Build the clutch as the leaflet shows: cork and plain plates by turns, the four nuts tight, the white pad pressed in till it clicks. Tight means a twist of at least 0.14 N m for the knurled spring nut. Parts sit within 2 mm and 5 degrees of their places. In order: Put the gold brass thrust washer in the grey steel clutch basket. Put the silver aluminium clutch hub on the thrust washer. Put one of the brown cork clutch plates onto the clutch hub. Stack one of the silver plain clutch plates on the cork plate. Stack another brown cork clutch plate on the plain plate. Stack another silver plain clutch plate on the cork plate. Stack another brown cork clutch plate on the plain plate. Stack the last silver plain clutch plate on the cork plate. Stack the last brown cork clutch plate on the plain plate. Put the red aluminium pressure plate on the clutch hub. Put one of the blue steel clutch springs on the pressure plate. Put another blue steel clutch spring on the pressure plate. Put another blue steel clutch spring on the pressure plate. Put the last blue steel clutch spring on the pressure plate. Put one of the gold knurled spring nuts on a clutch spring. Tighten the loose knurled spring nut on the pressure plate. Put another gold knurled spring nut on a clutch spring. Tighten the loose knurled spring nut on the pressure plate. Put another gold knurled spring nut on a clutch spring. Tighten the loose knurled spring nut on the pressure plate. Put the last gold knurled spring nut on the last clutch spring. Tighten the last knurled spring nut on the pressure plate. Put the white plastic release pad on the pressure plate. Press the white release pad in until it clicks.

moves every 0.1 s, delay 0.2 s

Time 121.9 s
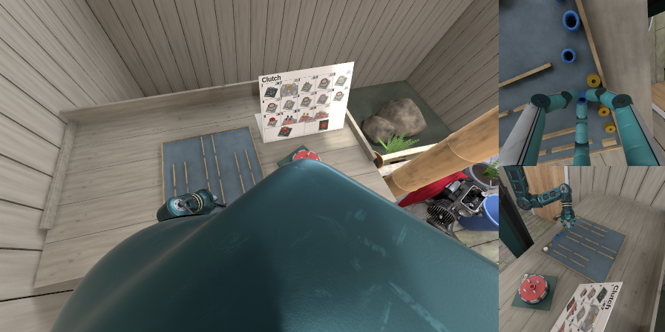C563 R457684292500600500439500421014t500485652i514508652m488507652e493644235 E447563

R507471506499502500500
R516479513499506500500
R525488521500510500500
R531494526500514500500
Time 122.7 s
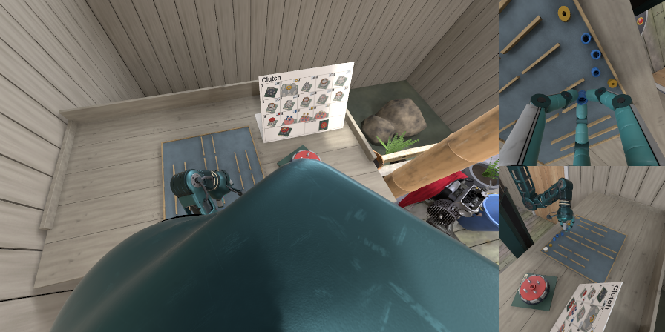C563 R473670305499600499421499439014t500485652i514508652m488507652e486644243 E447563

R539497528500518499500
R541496529500519499500
R542496528501519499500
R542497527501518499500
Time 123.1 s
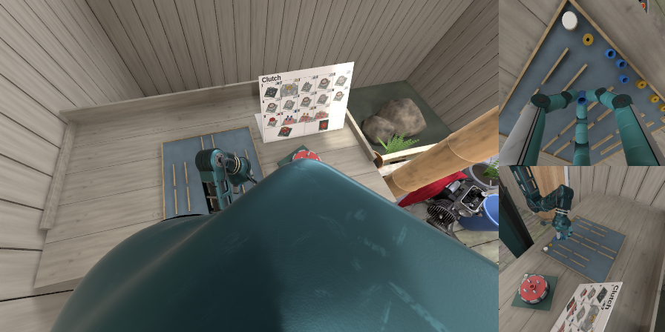C563 R489668317499600499407499463014t500485652i514508652m488507652e485643253 E447563

R542496526500518499500
R542496525500519499500
R542496524500519499500
R544494524500518499500
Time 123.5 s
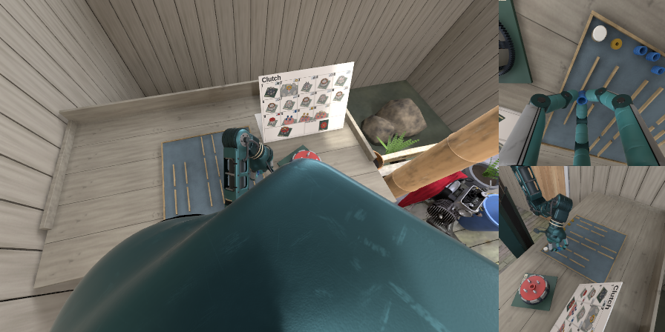C563 R508666329499600500401499490014t500485652i514508652m488507652e488640267 E447563

R545491523500518499500
R544490521501518499500
R542492519501518499500
R538495516500518499500
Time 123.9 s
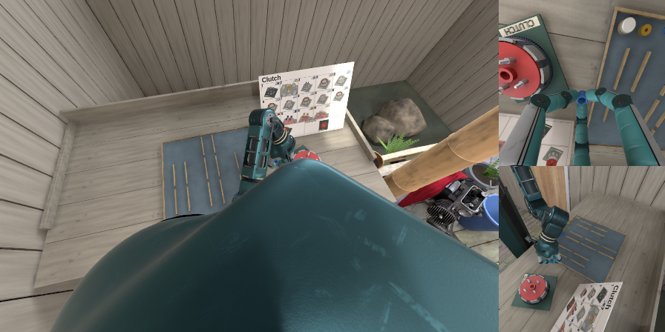C563 R527664339499600499402499518014t500485652i514508652m488507652e496633281 E447563

R533498514500518499500
R531499513501518499500
R531499512501518500500
R532499512500517500500
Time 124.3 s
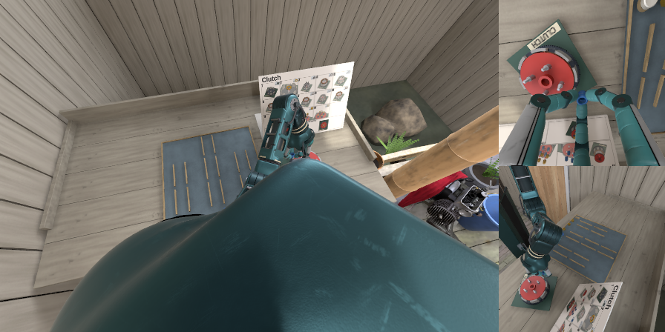C563 R543662346500600499410500544014t500485652i514508652m488507652e505623293 E447563

R533499511500516499500
R528500508500513499500
R520500506500509500500
R510499503501505500500
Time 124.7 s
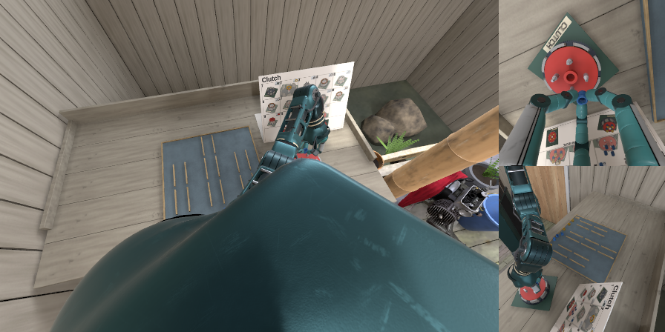C563 R557662351500600500424500565014t500485652i514508652m488507652e515610302 E447563

R503499501
hold
hold
R500506499i493495496m507495496
